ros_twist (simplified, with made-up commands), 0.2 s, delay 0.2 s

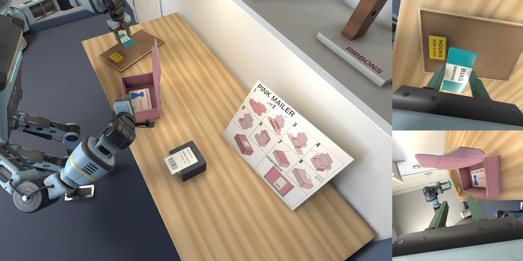R 577 -201 998, 9 91 -40, 1 -41 -91, 44. L 540 361 876, 0 0 -100, 83 56 0, 53. Base. Camera 712 -805 1694, 10 53 -84, 98 -19 0

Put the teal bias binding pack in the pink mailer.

right_twist: {linear: {x: 0.000, y: 0.000, z: 0.000}, angular: {x: 0.00, y: 0.00, z: 0.00}}
right_gripper: {position: 0.044}
left_twist: {linear: {x: 0.008, y: -0.290, z: 0.001}, angular: {x: 0.00, y: 0.01, z: -0.76}}
left_gripper: {position: 0.043}
cmd_vel: {linear: {x: 0.000, y: 0.000}, angular: {z: 0.00}}
